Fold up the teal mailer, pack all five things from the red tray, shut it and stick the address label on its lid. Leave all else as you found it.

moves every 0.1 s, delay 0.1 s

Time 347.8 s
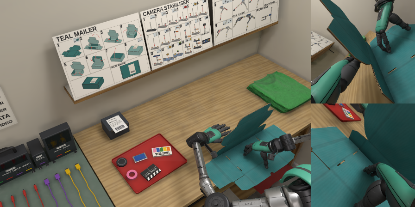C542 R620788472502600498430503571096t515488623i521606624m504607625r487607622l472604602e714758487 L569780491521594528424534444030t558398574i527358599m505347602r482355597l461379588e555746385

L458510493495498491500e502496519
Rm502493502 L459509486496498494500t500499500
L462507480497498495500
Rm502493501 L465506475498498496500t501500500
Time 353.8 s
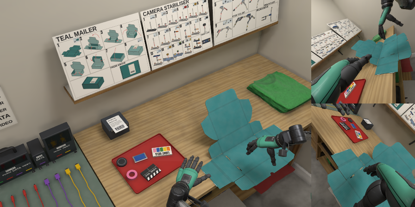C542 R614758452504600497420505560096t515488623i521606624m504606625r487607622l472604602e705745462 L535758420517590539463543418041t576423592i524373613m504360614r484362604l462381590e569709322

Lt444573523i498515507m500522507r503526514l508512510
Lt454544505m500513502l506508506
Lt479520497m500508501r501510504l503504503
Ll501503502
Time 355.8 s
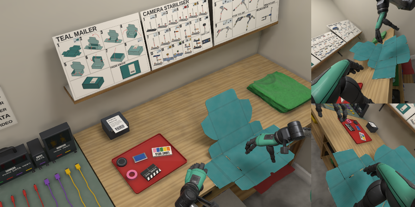C542 R615760457505600497412505547096t515488623i521606624m504606625r487607622l472604602e709745465 L546760421517589542465545418089t515506624i521403626m504400625r487400621l472400605e584740328

R506509523500480501500 L552505504504497498500t500488500i500508499m500512500r500513500l501510504
R505508523500481501500 L551505503504498498500t500488500i500510499m500512500r500513500l500509502
R506509523500481500500 L551505503504498498500t500487500i500510500m500512500r500512500l500510501
R506508523500480500500 L551505504504497498500t500495500i500510500m500506500r500505500l500510500
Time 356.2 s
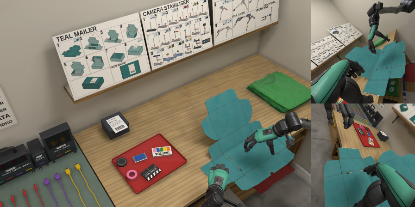C542 R617764467504600499402505519096t515488623i521606624m504606625r487607622l472604602e718742469 L568761423517586548470550419061t515491624i521415625m504415625r488417621l473413609e599747319

R506508523500480501500 L552505504504497498500t500497500i500505500m500505500r500504500l500504500
R506508524500481501500 L551507505504498498500t500497500i500504500m500503500l500503500
R506509523500481501500 L549511507505498498500t500498500i500501500m500501500
R505509523500480501500 L546517510506497498500t500489499i500505500m500503500
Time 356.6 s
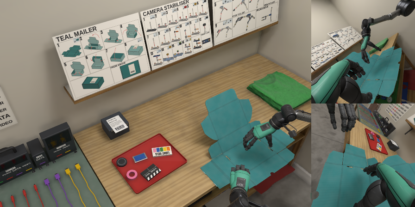C542 R620767477504600500401504489096t515488623i521606624m504606625r487607622l472604602e722739472 L590764425517583553475556421048t515485624i521422625m504422625r488422621l472420609e616751313

R505509523501480500500 L543523514506497498500t500499500i500501500m500501500
R505509523501481500500 L540528517507497498500t500493499i500505499m500503499
R506512523500481501500 L537530518507497498500t499504500i500499500m500500501
R505517522500481501500 L537531518507497498500m500499500e524502505
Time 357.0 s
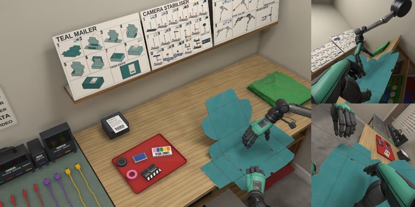C542 R622772487503600501408504461096t515488623i521606624m504606625r487607622l472604602e721736475 L609775432516577562480564426040t515479624i521426625m504424625r488422621l473420609e633753313

R504530516500487500500 L537531518507497498500e513500502
R502538508501493500500 L534529516507497498500e506501503
R501532502501497500500 L520521512504498499500e502503505
R500518500 L505511507e499504506
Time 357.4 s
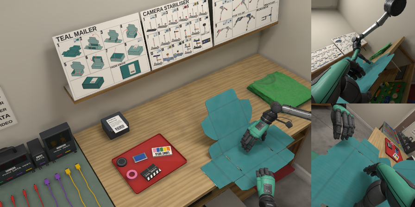C542 R624785493503600502416503446096t515488623i521606624m504606625r487607622l472604602e717736474 L624787440515570570485572432045t515483624i521424625m504423625r488422621l473420609e640753315

R500512500 L497506505m500501500e498504506
R500511500 L495505506e497505507
R500508500 L491503513e491508512
R501508500 L487499519499500500500
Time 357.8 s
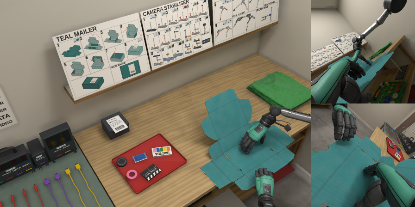C542 R623788493501600502416502446096t515488623i521606624m505606624r487607622l472604602e716738473 L623790443515570570485572432045t515483624i521424625m504423625r488422621l473420609e639755318

Rm499501501 L488488517495497501500
L493477512492495501500
Rm499501502 L496471511490493502500t500498500
L495471514489492502500e510508516
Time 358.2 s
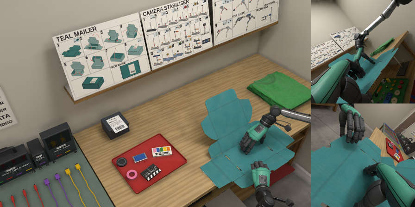C542 R623789493500600501416500446096t515488623i521606624m504606624r487607622l472604602e717738472 L619784449511576565487565425049t515488624i521424625m504423625r488422621l473420609e632757321

L490474518488491501500t500493500e512512527
L487479522488491501500t500491500e505513534
Rm500501502 L485484525489491500500t500490500e495512537
L484488526490492500500t500489500e486510537
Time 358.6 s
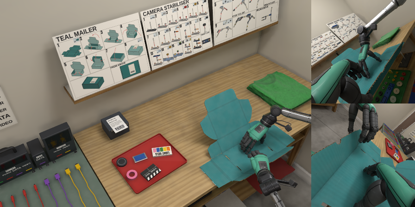C542 R623788493499600501416500446096t515488623i521606624m503607625r487607622l472604602e717738472 L614775456502586552496552414051t515489624i521424625m504423625r488422621l473420609e634762330

L483494526491492500500t500488500e480507536
L483499527492492500500t500487499e483505536
L483506526492492500500t499488499
Rm502500501 L486509522493493499500t499489499
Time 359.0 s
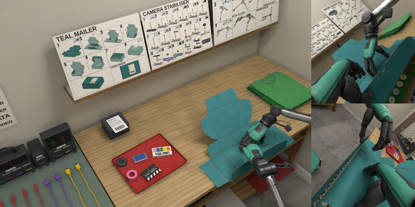C542 R623788493499600501416500446096t515488623i521606624m503607626r487607622l472604602e717738472 L607774466497592540507540409047t516485625i521424625m504423625r488422621l473420609e628765345

L500503500500497500500
L515494475508501501500
Rm502499501 L524495459513503502500t499494499
L523499455513504501500t499497499
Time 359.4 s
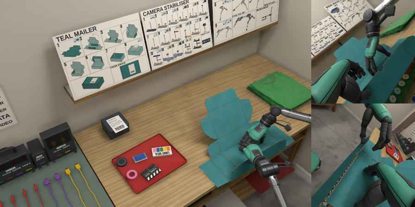C542 R623788493499600501416500446096t515488623i521606624m504607626r487607622l472604602e717738472 L609773462495590543510544411039t515477624i521424625m504423625r488422621l473420609e630765345

L509495455508508500500t499500499
Rm502498501 L492488457503511500500t500505500
L480482460500513500500t501507501
R501507498 L474479462498514500500t501506501e429449460
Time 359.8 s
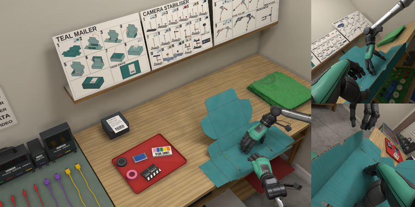C542 R623788493499600501416500446096t515488623i521606624m503607625r487607622l472604602e717738472 L611769444499585553499553415039t514478624i521424625m504423625r488422621l473420609e624756318

Rm502498501 L471478466496514499500e431438467
L468480471496511497500t500502500e444435476
Rm503498501 L461485487496504495500e461456492
L454492503496496492500e473482507
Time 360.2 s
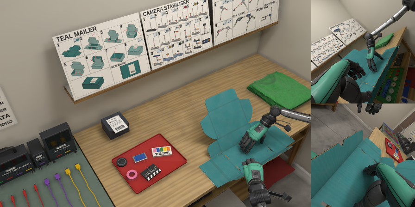C542 R623788493499600502416500446096t515488623i521606624m503606625r487607622l472604602e717738472 L599760430510587549486550414044t515483624i521424625m504423625r488422621l473420609e597731303

L449496512496492490500
Rm503498501 L449498514496491490500
L449498514496490491500
L452498513496490491500
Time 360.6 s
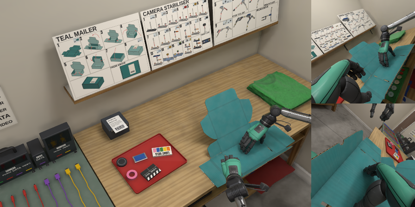C542 R623789493499600502416500446096t515488623i521606624m504607625r487607622l472604602e717738472 L578758435517588545503545411045t515483624i521424625m504423625r488422621l473420609e586726309

L469499508497494494500
L488500503
hold
hold
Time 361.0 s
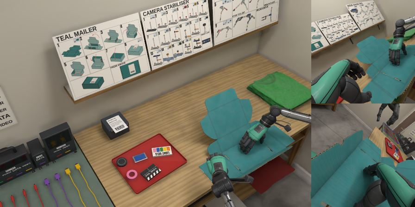C542 R623789493499600502416500446096t515488623i521606624m504607625r487607622l472604602e717738472 L567758438521588543512542410045t515483624i521424625m504423625r488422621l473420609e580725314

hold
Rm503497502
hold
L499501501
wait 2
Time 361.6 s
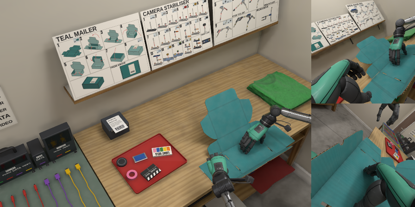C542 R623788493499600502416500446096t515488623i521606624m504607625r487607622l472604602e717738472 L567758438520588543512542410045t515483624i521424625m504423625r488422621l473420609e580725314

hold
Lt503499500i501496500m500499500
Lt527485499i501481499m500490502r500497501
Lt548464487i503459492m500466502r499486501l497492499
Lt550443470i504448482m500443492r497461496l493480494
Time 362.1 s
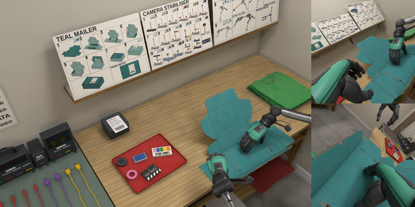C542 R623788493499600502416500447096t515488623i521606624m504607625r487607622l472604602e717738472 L567758438520588544512542410047t530477625i522413625m504418626r487421622l472420609e580725314

Rm503497501 Lt525434456i504455476m500441480r496447485l490466484
Lt496444460i503476483r497455481l491465478
Lt485465474i502490491l494477483
Lt493488490i500498498m501492493r499490492l498493494
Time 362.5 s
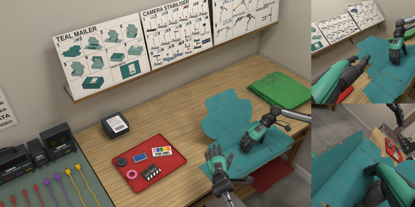C542 R623789493499600502416500447096t515488623i521606624m504607625r487607622l472604602e717738472 L567758438520588544512542410032t566405579i526362603m504355610r484366608l462383592e580725314

Lt494503504i494518514m500514509r499500500l500502502
Lt494520512i491550527m499559518r501535516l502518512
Lt483533513i491579522m501597492r505583504l509558512
Rm503496502 Lt473544504i497572509m502586459r507592464l515577484
